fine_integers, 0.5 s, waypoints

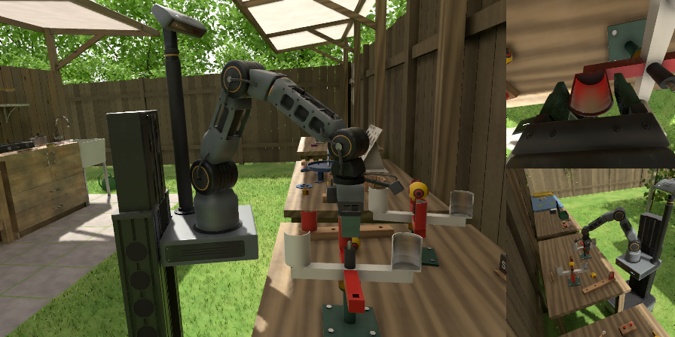R 377 -318 179, 0 0 -100, -23 -97 0, 66. Base. Camera 124 -1038 468, 6 98 -19, 100 -7 -5
37676,-31800,17850,31204,-3607,-8,6624,0,0,0

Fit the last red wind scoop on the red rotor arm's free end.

37535,-28989,23674,30783,-6213,10,6624,1,0,2
